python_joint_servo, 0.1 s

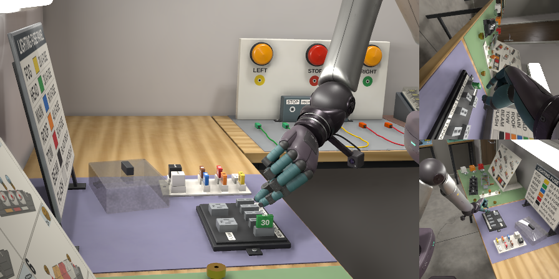R joints -27 40 18 115 -24 -34 -56, 445 410 924, 69 25 -67, -24 96 12, 8, tips 15 30 125, 15 63 125, 7 44 75, -10 40 66, -21 39 60. Torso joints 689. Camera 407 1306 1231, 14 -96 -23, -99 -15 3
arm.servo_j([-0.466, 0.704, 0.310, 2.012, -0.424, -0.598, -0.979])
arm.gripper.move(0.008)
arm.move_thumb(0.015, 0.030, 0.125)
arm.move_index(0.015, 0.063, 0.125)
arm.move_middle(0.007, 0.044, 0.075)
arm.move_ring(-0.010, 0.040, 0.066)
arm.move_little(-0.021, 0.039, 0.060)
torso.move(0.689)

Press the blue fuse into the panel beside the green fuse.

arm.servo_j([-0.570, 0.663, 0.199, 2.052, -0.114, -0.629, -1.059])
arm.move_index(0.015, 0.064, 0.125)
